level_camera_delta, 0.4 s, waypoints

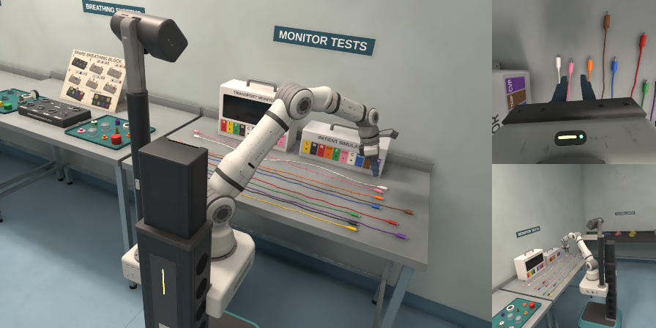R 554 644 1201, 35 93 -13, -35 -1 -94, 25. Base. Camera 1557, 3 47 88, 100 -7 0

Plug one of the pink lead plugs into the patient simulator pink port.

R512540513498521495500 B500500500
